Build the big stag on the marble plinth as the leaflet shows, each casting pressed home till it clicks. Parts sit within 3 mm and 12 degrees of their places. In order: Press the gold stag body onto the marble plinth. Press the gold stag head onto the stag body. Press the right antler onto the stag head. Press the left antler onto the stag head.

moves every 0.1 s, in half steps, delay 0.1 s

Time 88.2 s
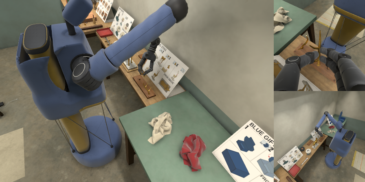C546 R515708507465579449419501558001t500487675i515510677m485511678e548573459

R453426574510554494500e539526415
R450428573510556497500e542542420
R450428573508556502500e546554424
R452428572508556507500e544562433
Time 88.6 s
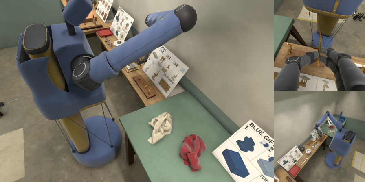C546 R505693523454584472446499584001t500487675i515510677m485511678e555577442

R453428574506556510500e542570441
R450430573505556513500e541580451
R451430575505556516500e539582459
R450430573502554520500e536582470
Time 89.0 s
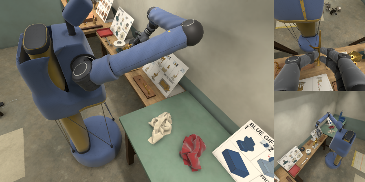C546 R495678539444583495483494598001t500487675i515510677m485511678e562589431

R450432573501552522500e532586479
R452436569501548525500e528586488
R457446562501542525500e524580493
R471472545499530519500
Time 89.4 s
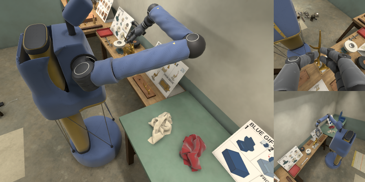C546 R485664554435574518521495598001t500487675i515510677m485511678e568604428

R480500525500518512500
R488506512501508506500
hold
hold
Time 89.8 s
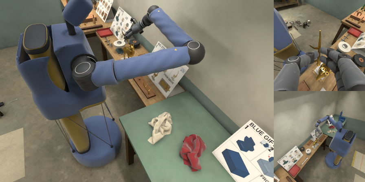C546 R481661560432568527535498594001t500487675i515510677m485511678e571613428

hold
hold
hold
R498500504
hold
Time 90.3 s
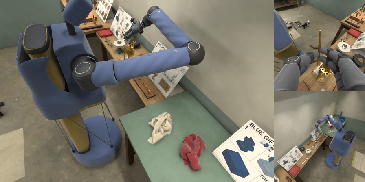C546 R481661560432568528535497593001t500487675i515510677m485511678e571613428

hold
hold
R501498502
R506498506
R512500509
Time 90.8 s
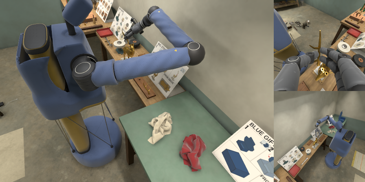C546 R481661561432568528535497593001t500487675i515510677m485511678e571613428

R517502513
R517504513502502499500
R514506513
R508508507
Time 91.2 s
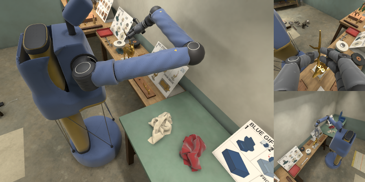C546 R485662563432568529536497593001t500487675i515510677m485511678e571614429

R502510503500500500500
R498510501
R497510499
R496508500
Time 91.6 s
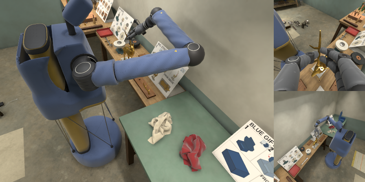C546 R486665564432568529536497593001t500487675i515510677m485511678e571615429

R497506502
hold
hold
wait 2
R497504502
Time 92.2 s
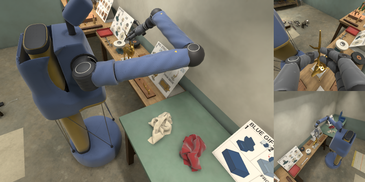C546 R486666564432568529536497593001t500487675i515510677m485511678e571616429

R498510501
R497512499e501504495
R498514501
R498518501
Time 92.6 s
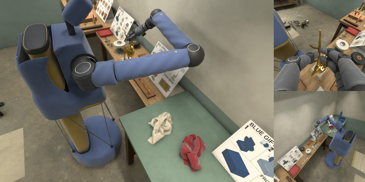C546 R486667564432567529536496593001t500487675i515510677m485511678e571616429

R500522500
hold
hold
R499520503
hold
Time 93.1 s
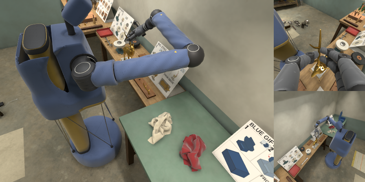C546 R486667564432567529536496593001t500487675i515510677m485511677e572617429

R498510501
R498502501
R498502501
hold
hold
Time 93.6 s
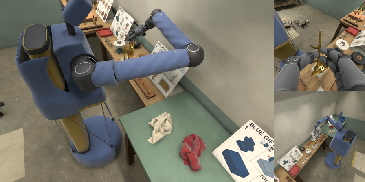C546 R486667564432567529536497593001t500487675i515510677m485511678e571617429

R496498500
R496498500500500500500
hold
hold
hold
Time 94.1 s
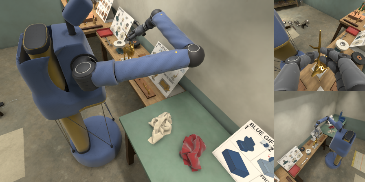C546 R486667564432567529536496593001t500487675i515510677m485511678e572617429

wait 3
Rt500520490i500484493m500483492
Rt500506497i500495498m500495498
Rt500499500i500501500m500501500
Rt500498500i500502500m500502500
Rt500497500i500503500m500503500
Rt500496500i500505500m500505500
Rt500492501i500508500m500508500
Rt500495501m500506500
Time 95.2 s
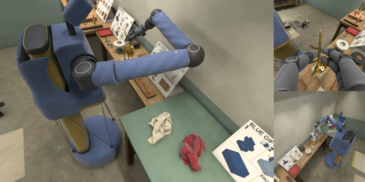C546 R486667563432567529536496593009t500483675i515514678m485515678e572617429

hold
hold
R500496500
R510490497
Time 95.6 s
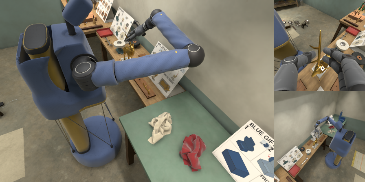C546 R486667563432567529536496593020t500478676i515521678m485521678e572617429

R523480491
R543460482502498499500
R560448468507490496500t500498500i500502500m500502500
R567468447521470488500e489450442
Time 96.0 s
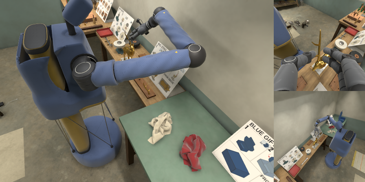C546 R493661560432567529535495594021t500478676i515521678m485521678e571614425

R560500433534448483500e485444442
R548530431542436480500e487454450
R534546436545434481500e488462463
R527554438546432483500e487460470
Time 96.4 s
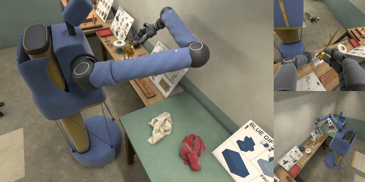C546 R506662546431569522497468595024t500476676i515523678m485523678e569604413

R524554438545432486500e486460476
R524552438546434487500e483460480
R525550439545436490500e483458487
R523550440543436491500
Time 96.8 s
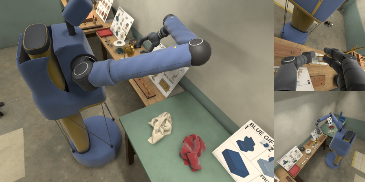C546 R511674533430570512453441566024t500476676i515523678m485523678e566597406

R524550442544436493500
R524552442544436495500e477448509
R523550440545436497500e472436519
R523548440546436499500e472438523
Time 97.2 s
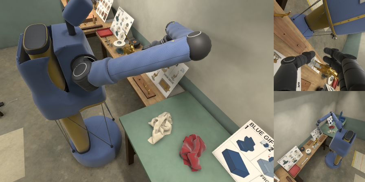C546 R517686520428570502431429516024t500476676i515523678m485523678e562589405

R526548441547436501500
R525552439545436502500
R525552439544436504500
R525550439546434508500
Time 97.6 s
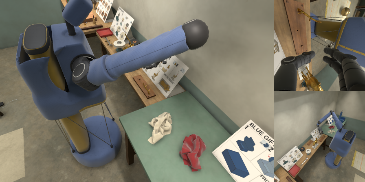C546 R523697506428569493438432460024t500476676i515523678m485523678e557578410

R524550442546436508500
R522546446543442510500e479464563
R518544448539446512500e483476563
R515548447539448512500e502506543
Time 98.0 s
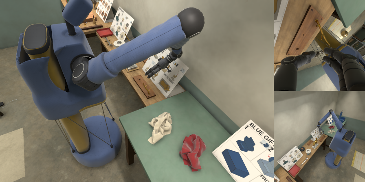C546 R528707493428567484471449419024t500476676i515523678m485523678e553571420

R513556446538450513500e521538520
R504554456528462509500e530550503
R491542473514478504500e529550495
R488522488504490500500e520536495
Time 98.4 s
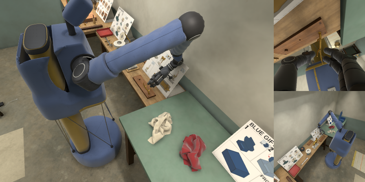C546 R531719483428566478501469405024t500476676i515523678m485523678e556576424

R492508498e509518499
Re503506505
hold
hold
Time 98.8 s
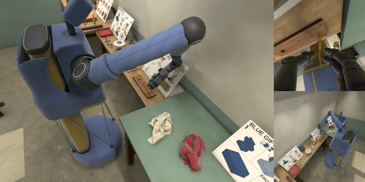C546 R530721482429566477504470405024t500476676i515523678m485523678e559580422

R495504499
R493510495e510518497
R486522492e518536487
R481532488500498500500e526552480
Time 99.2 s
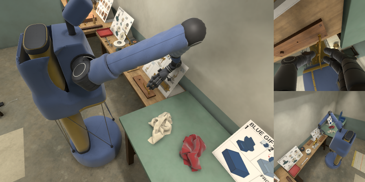C546 R529723482429566476504470405024t500476676i515523678m485523678e559581422

R480534486e526556480
R485524490e519544482
R489514497e511528491
hold
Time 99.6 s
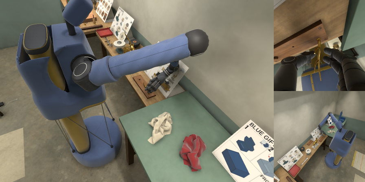C546 R526729479429566476504470405024t500476676i515523678m485523678e564591417

hold
Rm500499500
R497498499t500505500i500496500m500495500
hold
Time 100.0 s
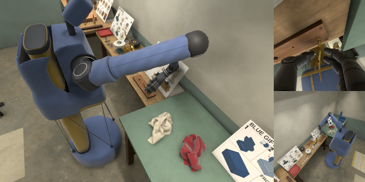C546 R526730479429566476505470405024t500476676i515523678m485522678e564592416

Ri500496500m500495500
Rt500505500i500496500m500495500
Ri500496500m500495500
Rt500504500i500496500m500495500
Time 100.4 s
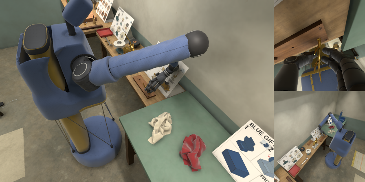C546 R526730479429566476504470405012t500482676i515518678m485516678e564592416

Rt500504500i500496500m500494500
Rt500505500i500496500m500494500
Rt500499500i500496500m500499499
Rt500501499i500499500m500497499
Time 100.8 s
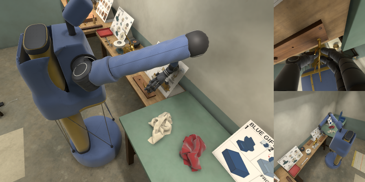C546 R526730479429566476505470405005t500485677i515514678m485512679e564592416

R498498501t500514494i500491496m500488495
Rt500526487i500483492m500480491
Rt500532482i500477488m500474487
hold
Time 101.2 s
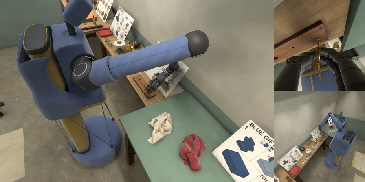C546 R526730479429566476505470405002t500487676i515512678m485511678e564592416

hold
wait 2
R497496499
hold
hold
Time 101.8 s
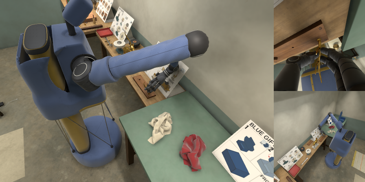C546 R526730479429566476505470405001t500487676i515512677m485511678e564592416

R498494501
R498484501e501502495
R497472502e501502486
R497466502e502506480
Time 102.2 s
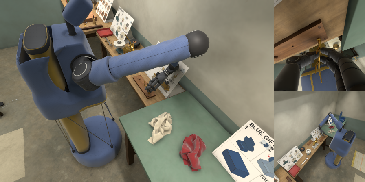C546 R526728479429566476505470405001t500487676i515512677m485511678e564592415

R496460505e504512475
R493458516499504498500e505518474
R489456532498506497500e510528473
R481448555499512494500e510530481
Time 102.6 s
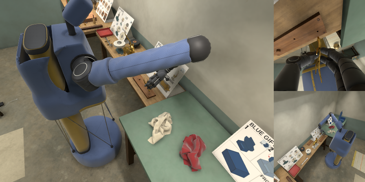C546 R525720481429567477502470405001t500488676i515512677m485511678e565594409

R475440577498516492500e506516490
R470434587499520491500e500504500
R468434593499520491500e502502503
R470432592499524491500e502504503
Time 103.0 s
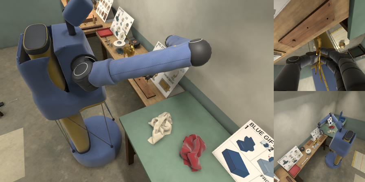C546 R520707497432572485489469405001t500488676i515512677m485511678e566597406

R470434592501526490500
R471434589501530490500
R469432590501536490500
R469432590501542490500
